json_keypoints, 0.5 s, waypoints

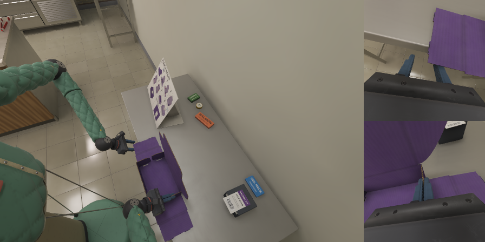R 589 -123 863, 88 1 -47, 1 -100 0, 2. L 483 286 777, 71 1 -70, 1 -100 0, 50. Base. Camera 528 -328 1814, 25 53 -81, 91 -41 2
{"right": {"points": [482.5, -124.7, 918.8, 588.5, -112.4, 862.8, 588.7, -134.5, 862.8]}, "left": {"points": [398.2, 285.1, 861.9, 483.8, 251.5, 777.3, 483.0, 321.1, 777.5]}, "base": [0.0, 0.0, 0.000]}

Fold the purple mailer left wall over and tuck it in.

{"right": {"points": [484.1, -124.8, 915.8, 588.5, -113.4, 856.8, 588.8, -133.4, 856.8]}, "left": {"points": [408.5, 258.6, 952.1, 493.8, 225.1, 867.2, 493.1, 294.6, 867.5]}, "base": [0.1, 0.1, 0.001]}
